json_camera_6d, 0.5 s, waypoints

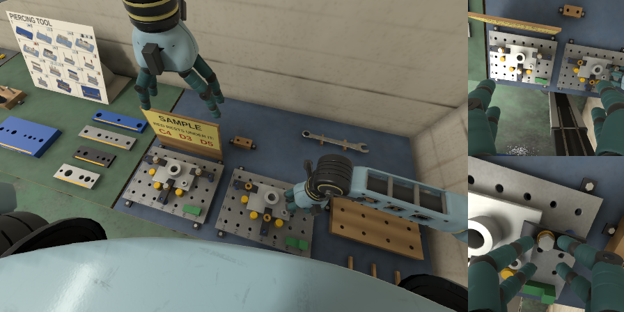R 200 147 575, 0 49 87, 100 0 -1, 26, tips 19 -21 131, 19 21 131, -19 20 131, -19 -20 131. L -95 -103 351, 0 49 87, 99 13 -7, 112, tips 19 66 131, 19 -66 131, -19 -66 131, -19 66 131. Base. Camera 652, 0 -49 -87
{"right": {"position": [0.200, 0.147, 0.575], "rotation": [0.007, -0.874, 0.485, 1.000, 0.004, -0.007], "gripper": 0.026, "thumb": [0.019, -0.021, 0.131], "index": [0.019, 0.021, 0.131], "middle": [-0.019, 0.020, 0.131], "ring": [-0.019, -0.020, 0.131]}, "left": {"position": [-0.095, -0.103, 0.351], "rotation": [0.148, -0.863, 0.484, 0.989, 0.128, -0.074], "gripper": 0.112, "thumb": [0.019, 0.066, 0.131], "index": [0.019, -0.066, 0.131], "middle": [-0.019, -0.066, 0.131], "ring": [-0.019, 0.066, 0.131]}, "base": [0.000, 0.000, 0.000]}

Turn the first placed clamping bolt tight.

{"right": {"position": [0.217, 0.137, 0.580], "rotation": [-0.920, -0.343, 0.190, 0.392, -0.805, 0.446], "gripper": 0.026, "thumb": [0.019, -0.021, 0.131], "index": [0.019, 0.021, 0.131], "middle": [-0.019, 0.020, 0.131], "ring": [-0.019, -0.020, 0.131]}, "left": {"position": [-0.095, -0.103, 0.351], "rotation": [0.148, -0.863, 0.483, 0.989, 0.128, -0.073], "gripper": 0.112, "thumb": [0.019, 0.066, 0.131], "index": [0.019, -0.066, 0.131], "middle": [-0.019, -0.066, 0.131], "ring": [-0.019, 0.066, 0.131]}, "base": [0.000, 0.000, 0.000]}
